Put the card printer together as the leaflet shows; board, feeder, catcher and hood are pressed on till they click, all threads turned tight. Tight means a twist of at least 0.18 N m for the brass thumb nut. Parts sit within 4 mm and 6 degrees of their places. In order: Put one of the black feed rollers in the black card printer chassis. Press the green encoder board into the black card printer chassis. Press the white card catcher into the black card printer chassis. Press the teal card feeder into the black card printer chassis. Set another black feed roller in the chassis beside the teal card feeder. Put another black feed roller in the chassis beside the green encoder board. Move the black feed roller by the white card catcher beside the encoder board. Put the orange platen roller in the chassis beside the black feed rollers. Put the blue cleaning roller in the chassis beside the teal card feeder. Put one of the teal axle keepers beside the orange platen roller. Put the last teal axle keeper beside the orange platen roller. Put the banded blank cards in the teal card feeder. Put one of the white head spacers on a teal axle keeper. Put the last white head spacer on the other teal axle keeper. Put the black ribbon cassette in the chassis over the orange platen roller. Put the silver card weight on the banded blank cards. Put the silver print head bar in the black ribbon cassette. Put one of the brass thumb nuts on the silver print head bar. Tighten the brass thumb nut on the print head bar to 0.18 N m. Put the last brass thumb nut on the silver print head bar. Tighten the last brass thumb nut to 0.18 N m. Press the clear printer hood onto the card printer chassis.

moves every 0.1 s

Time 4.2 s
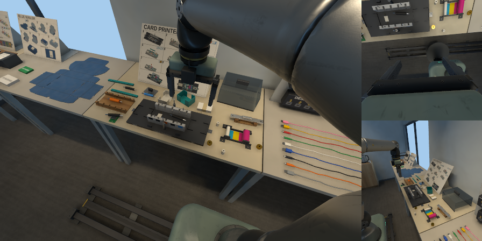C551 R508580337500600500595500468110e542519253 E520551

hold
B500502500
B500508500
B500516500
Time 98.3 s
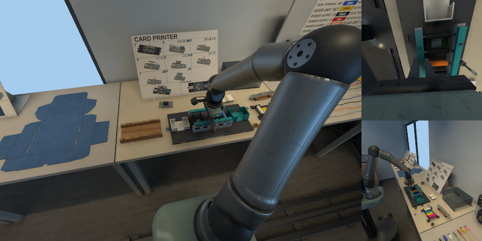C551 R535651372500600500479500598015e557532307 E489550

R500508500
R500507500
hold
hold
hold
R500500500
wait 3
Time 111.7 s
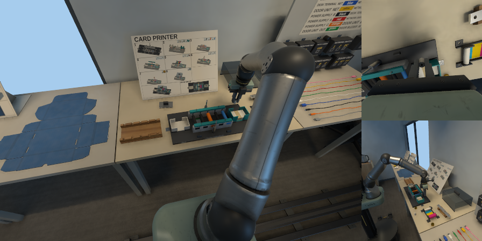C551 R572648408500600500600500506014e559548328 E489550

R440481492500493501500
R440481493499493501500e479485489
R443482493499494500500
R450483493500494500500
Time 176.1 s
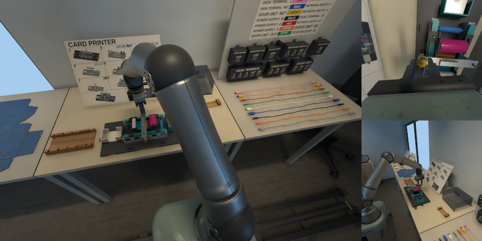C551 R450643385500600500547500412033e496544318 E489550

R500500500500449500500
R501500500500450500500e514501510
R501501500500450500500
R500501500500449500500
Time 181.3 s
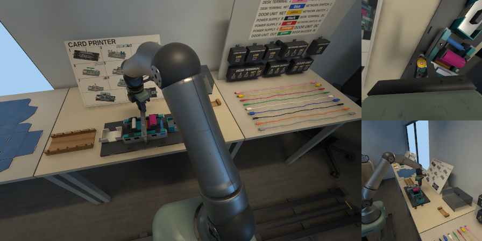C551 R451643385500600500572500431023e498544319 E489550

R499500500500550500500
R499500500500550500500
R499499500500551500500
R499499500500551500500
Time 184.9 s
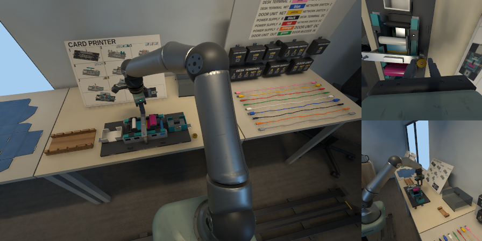C551 R450643385500600500453500588033e516549333 E489550

R500500500500449500500
R500500500500449500500
R500500500500449500500
R500500500500449500500
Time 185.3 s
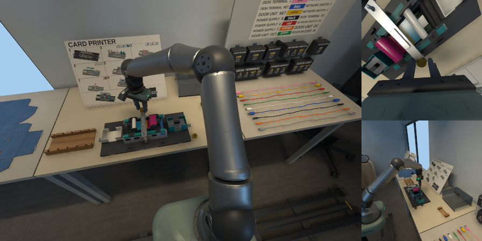C551 R450643385500600500407500538033e521553337 E489550

R500500500500450500500e512512511
R500500500500453500500
R500500500500471500500
hold
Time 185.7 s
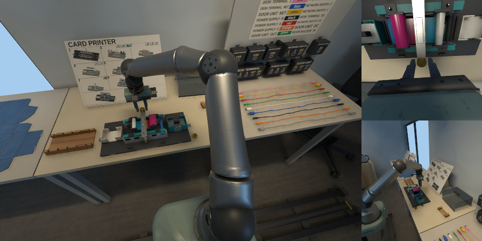C551 R450643385500600500403500475033e525557341 E489550

R500500500500499500500
R500500500500500500467
hold
hold
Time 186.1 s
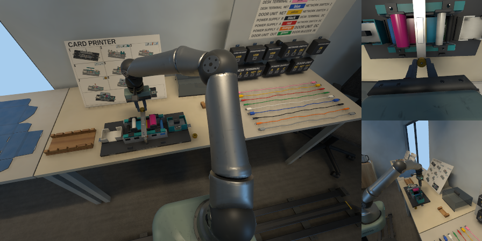C551 R451643385500600500403500474023e525557341 E489550

hold
R500500500500504500500
R500500500500523500500
R500500500500544500500
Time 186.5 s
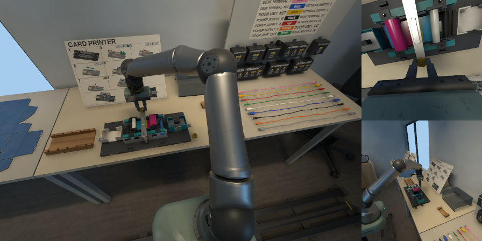C551 R451643385500600500400500499023e524556340 E489550

R500500500500552500500
R500500500500553500500
R499500500500554500500
R499500500500554500500e490492491
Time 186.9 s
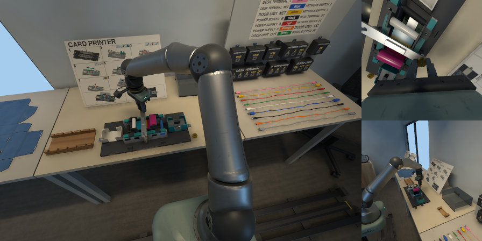C551 R451643385500600500424500565023e518551335 E489550

R500500500500553500500
R500500500500553500500
R500500500500554500500
R499500500500554500500
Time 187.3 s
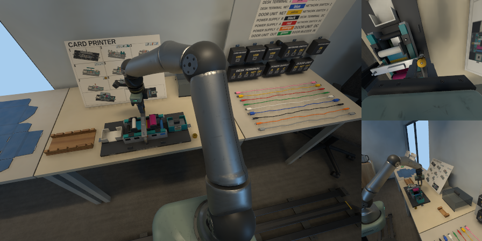C551 R451643385500600500497500600023e513548331 E489550

R499500500500554500500
R499500500500554500500
R500500500500553500500
R500500500500553500500
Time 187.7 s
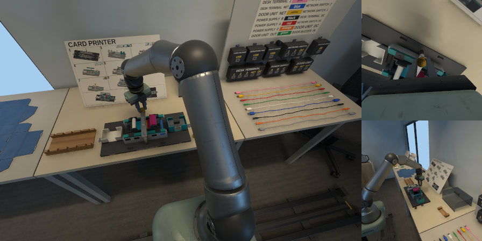C551 R451643385500600500578500562023e508545326 E489550

R500500500500554500500
R499500500500554500500e491498493
R499500500500553500500
R500500500500553500500
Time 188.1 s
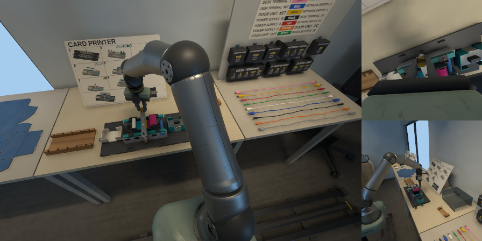C551 R451643385500600500599500485023e503544323 E489550

R500500500500554500500
R500500500500554500500
R500500500500554500500
R500500500500551500500
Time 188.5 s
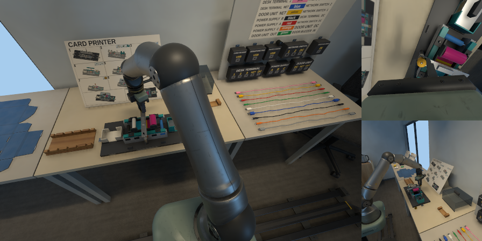C551 R450643385500600500557500418024e497544319 E489550

R500500500500532500500
R500500500500512500500
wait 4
R500501500
hold
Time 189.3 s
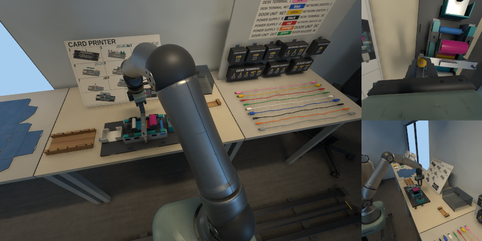C551 R450643385500600500541500409025e496544318 E489550

hold
R500501500500501500510
R500501500500501500509
hold
hold
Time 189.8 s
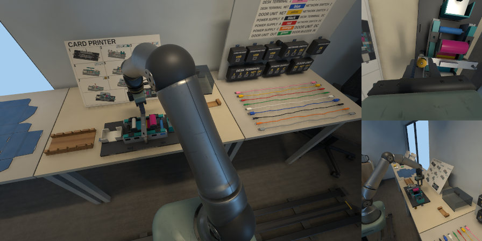C551 R450643385500600500540500408034e495544318 E489550

R500495500
R501487500
R506482498500494500500
R515482494500483500500
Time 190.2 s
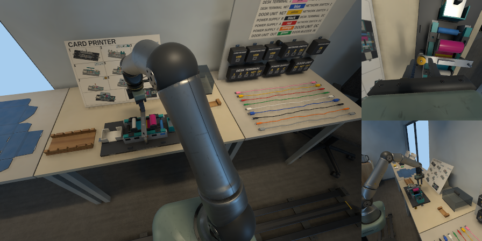C551 R452639384500600500543500410034e497542316 E489550

R524488491500473500506
R530498489500466500500
R533504488500462500500
R534505487500461500500
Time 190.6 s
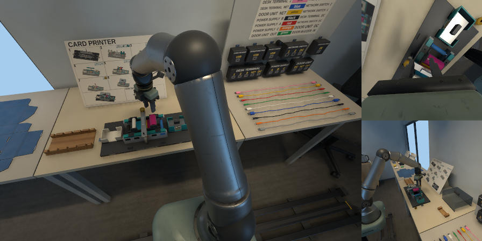C551 R464637380500600500581500441040e507535312 E489550

R535505487500461500500
R534506488500461500500
R534505488500461499500
R534505487500461499500
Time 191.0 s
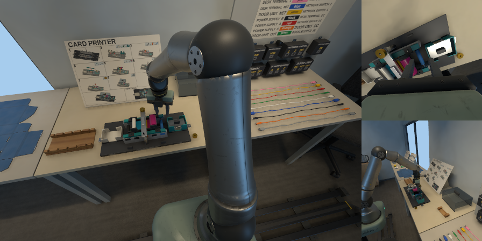C551 R478639375499600501600501490040e517531308 E489550

R534505487500461500500
R534506488499461500500
R534505488499461499500
R534505488500461499500
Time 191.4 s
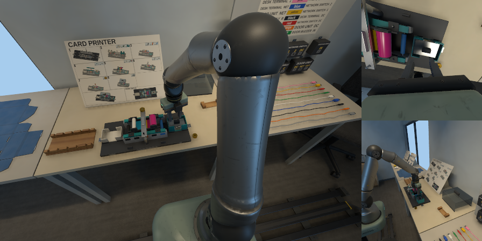C551 R495642369500600500583500555040e526528304 E489550

R533505487500461500500
R533506488500461500500
R531508489500461500500
R526511490500461500500e517499498
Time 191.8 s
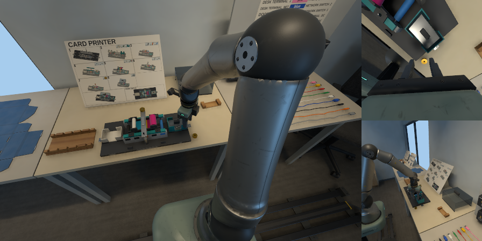C551 R508644364500600500544500590040e533526300 E489550

R522518492500469500500
R519527493500482499500
R513529495500492499500
R506525497
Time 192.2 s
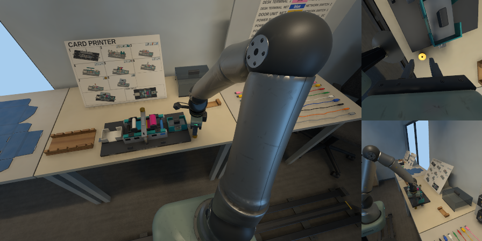C551 R518655361500600500506500600040e538528305 E489550

R502516499
R500507500
R500501500
hold
hold
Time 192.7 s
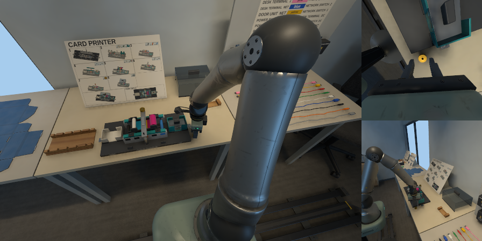C551 R518659361500600500506500600040e538529308 E489550

R500503501
R501508502500499500500
R501514502
R500516501
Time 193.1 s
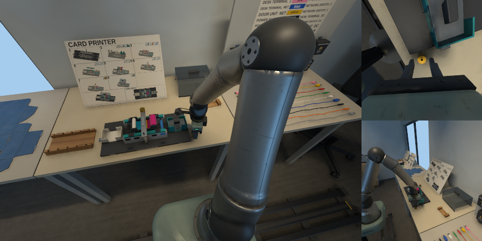C551 R518663361500600500505500600040e539531312 E489550

R500514501
R500510500
R500505500
R500501500500500500460
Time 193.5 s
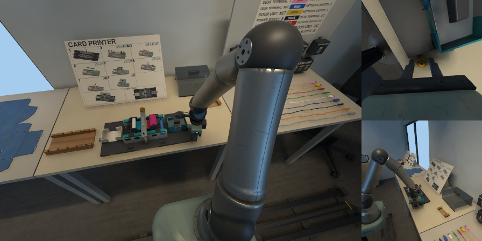C551 R518667361500600500505500600040e538533315 E489550

hold
R500500500
hold
R500499500
R500492500
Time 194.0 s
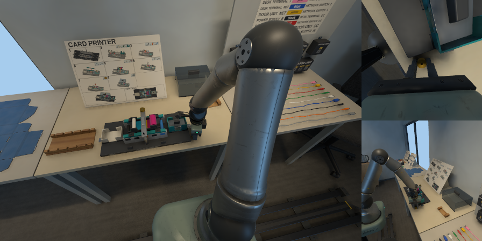C551 R518667361500600500505500600025e538533315 E489550

R499483500
R495473499500498500500
R488467498500494500500
R480471496499482500500
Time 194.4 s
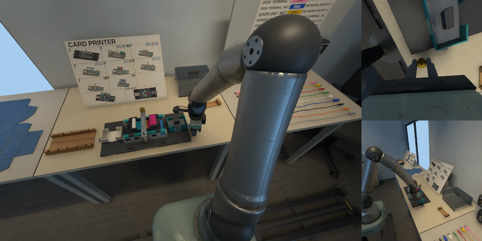C551 R516656361500600501501499600025e538528307 E489550

R474479495499470500500
R468485494500465500500
R464488492500464501500
R462489492500463501500
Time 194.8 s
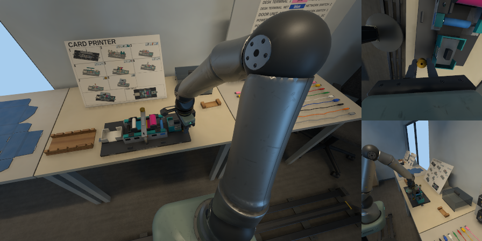C551 R502649358500600500452500588025e536527303 E489550

R462489493500463500500
R462489493500464500500
R462489493500464500500
R463489492500464500500
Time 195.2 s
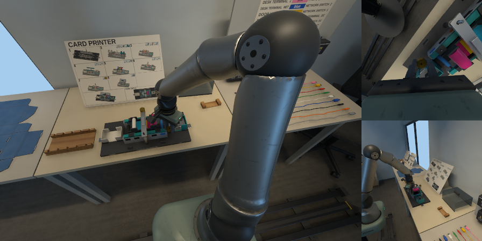C551 R487644355500600500416500554025e534527304 E489550

R462489492500464500500
R462489493500464501500
R463489493500464501500
R466490493500466500500
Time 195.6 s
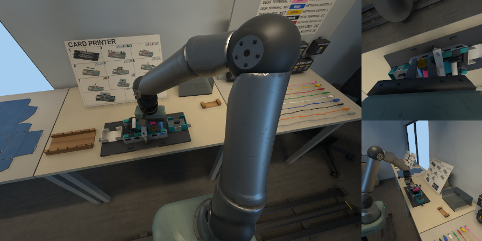C551 R468639351500600500400500493025e531529309 E489550

R469492494500470500500
R479498496500480500500
R489503497500489500500
R496503499
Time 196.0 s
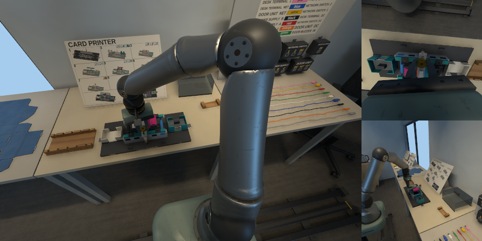C551 R459637349500600500408500461025e529532314 E489550

hold
R500501500
hold
hold
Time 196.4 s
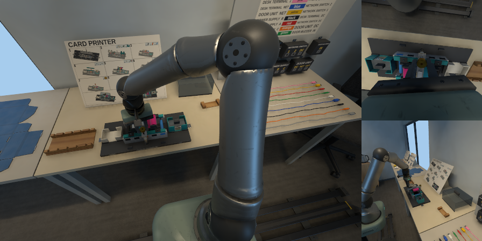C551 R458638349500600500408500461025e528533314 E489550

R500503500
R500506500
R500507500
R500507500
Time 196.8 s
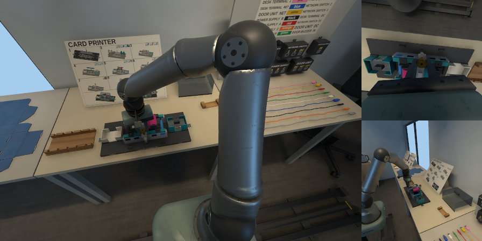C551 R458640349500600500408500461025e528533316 E489550

R500506500
R500506500
R500506500
R500506500
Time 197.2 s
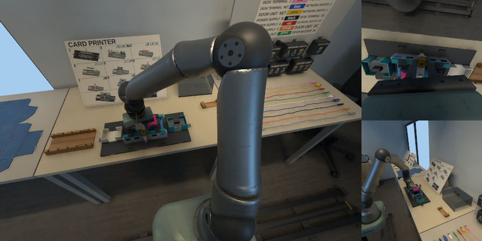C551 R458643349500600500408500461025e527534317 E489550

hold
hold
R500502500499522500500
R500502500499543500500
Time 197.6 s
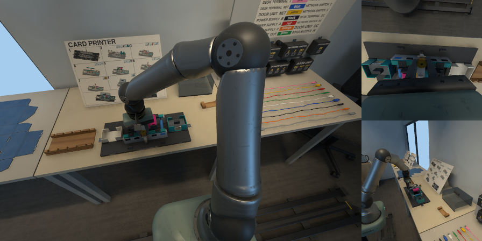C551 R458643349500600500406500465025e526534317 E489550

R500502500500550500500
R500502500500552500500
R500502500500552500500
R500502500500552500500
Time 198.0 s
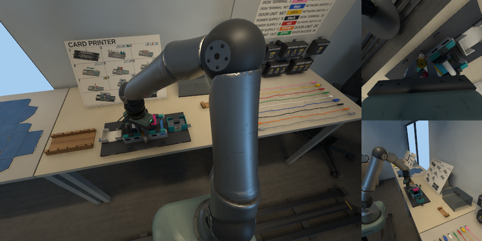C551 R458643349500600500413500549025e521531311 E489550

R500502500500552500500
R500502500500552500500
R500502500500552500500
R500502500500552500500
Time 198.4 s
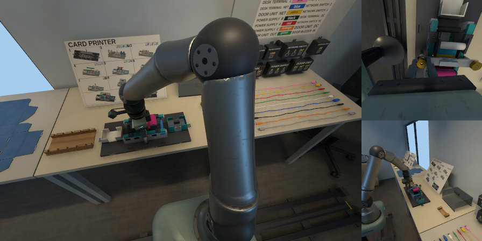C551 R458643349500600500473500596025e516530306 E489550

R500501500500552500500
R500501500500551500500
R500501500499551500500
R500501500499552500500
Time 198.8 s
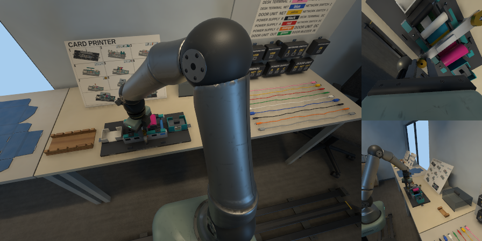C551 R458643349500600500549500587025e513529303 E489550

R500501500500552500500
R500501500500551500500
R500501500499551500500
R500501500499551500500
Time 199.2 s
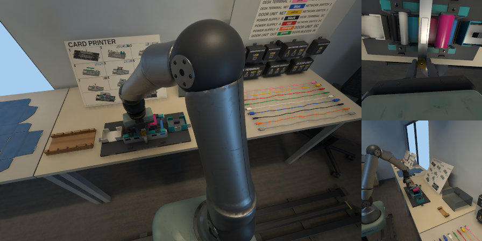C551 R458643349500600500597500526025e509528299 E489550

R500501500500551500500
R500501500500551500500
R500501500500552500500
R500501500500551500500
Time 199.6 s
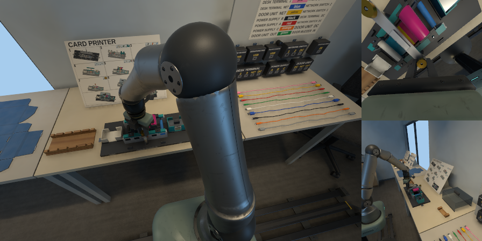C551 R458643349500600500586500450025e506528297 E489550

R500501500500551500500
R500501500500552500500
R500501500500551500500
R500501500499551500500
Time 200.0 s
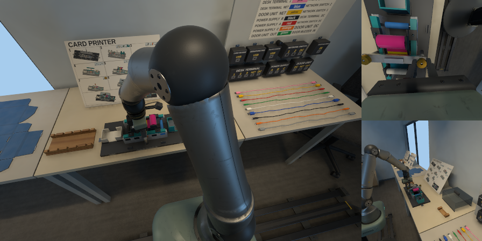C551 R458643349500600500525500403025e503528294 E489550

R500501500499551500500
R500501500500547500500
R500501500500529500500
R500501500500510500500
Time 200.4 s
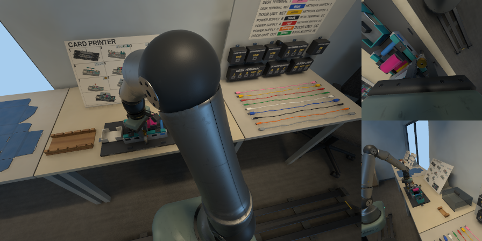C551 R458643349500600500465500406025e500528292 E489550

hold
hold
R500501500500500500510
R500501500500500500508
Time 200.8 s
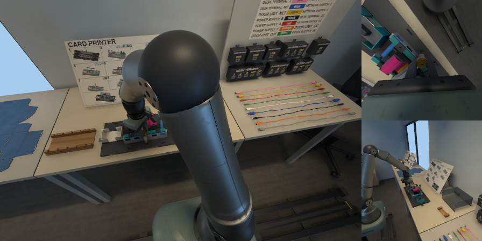C551 R458644348500600500461500408035e500528291 E489550

hold
hold
R500500500500496500500
R500500500500478500500
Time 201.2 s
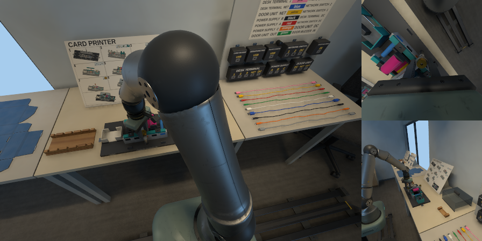C551 R458644348500600500463500407033e500528292 E489550

R500500500500459500500
R500500500500450500500
R500500500500449500500
R500500500500449500500
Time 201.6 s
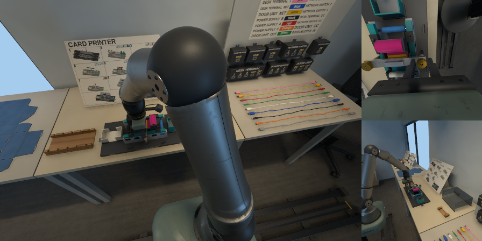C551 R458644348500600500522500403033e503528294 E489550

R500499500500449500500
R500499500500450500500
R500500500500449500500
R500501500500449500500e510501509
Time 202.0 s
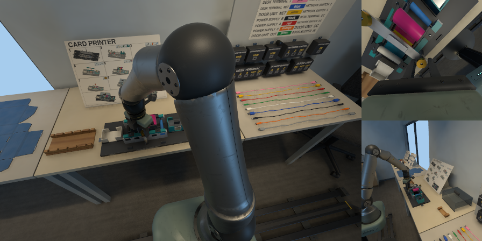C551 R458644348500600500590500456033e506528297 E489550

R500500500500450500500
R500500500500450500500
R500500500500449500500
R500500500500449500500
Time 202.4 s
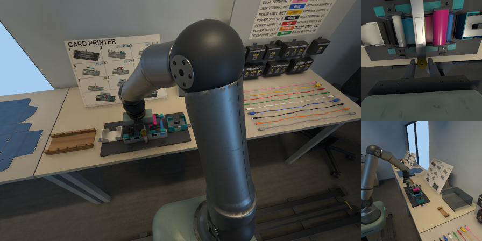C551 R458643348500600500595500532033e510528300 E489550

R500500500500449500500
R500501500500450500500
R500500500500450500500
R500500500500449500500
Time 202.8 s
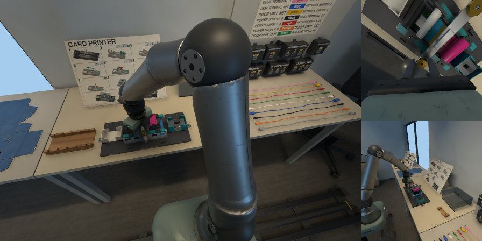C551 R458644348500600500553500585033e513529303 E489550

R500500500500449500500
R500500500500449500500
R500500500500449500500
R500500500500450500500
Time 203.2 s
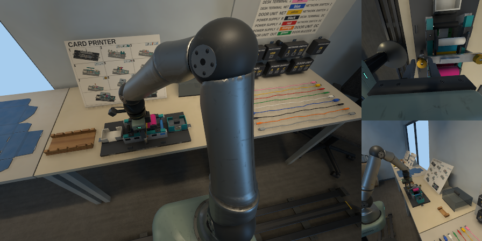C551 R458643348500600500468500595033e517530307 E489550

R500500500500450500500
R500500500500449500500
R500500500500449500500
R500500500500449500500
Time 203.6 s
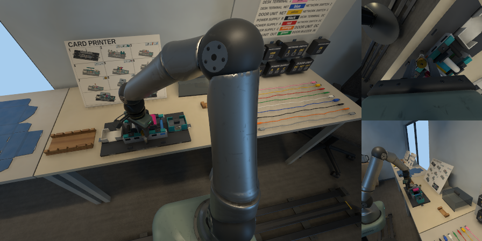C551 R458643348500600500411500545033e521531311 E489550

R500500500500453500500
R500501501500472501500
R500500500500490501500
hold
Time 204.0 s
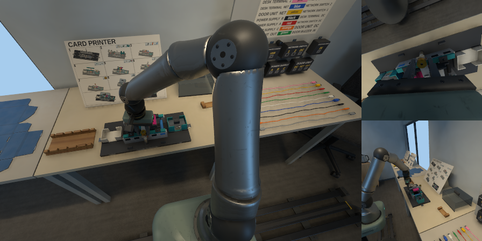C551 R458643348500600500400500500033e524533314 E489550

R500500500500501500467
hold
hold
R500500500500500500500
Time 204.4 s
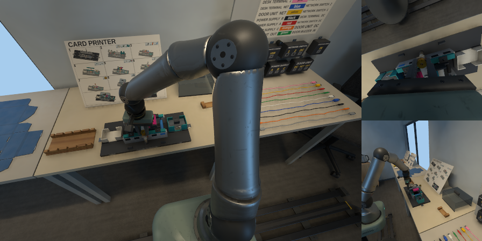C551 R458643348500600500400500501023e524533314 E489550

R500500500500503500500
R500500500500522500500
R500500500500541500500
R500500500500549500500
